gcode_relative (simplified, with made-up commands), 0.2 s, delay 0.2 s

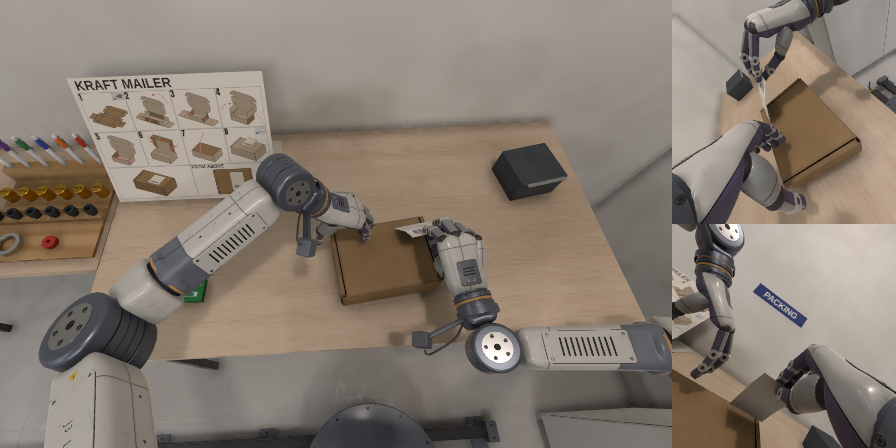R 519 -99 166, 79 11 -60, 59 9 80, 0, tips 15 43 123, 21 53 126, 4 54 125, -12 49 121, -27 50 109. L 543 72 116, 0 11 -99, -13 99 11, 81, tips 15 1 124, 21 -95 125, 4 -95 125, -12 -95 121, -27 -94 107. Base. Camera 253 86 728, 47 -1 -88, -5 -100 -2

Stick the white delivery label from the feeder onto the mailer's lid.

T1 G91 G1 X-0.8 Y6.0 Z-0.5 A0.1 B-0.9 C0.1 S0.0
T1 M100 (ring) 0.0 -0.9 0.0
T2 G91 G1 X0.0 Y0.0 Z0.0 A0.0 B0.0 C0.0 S80.6
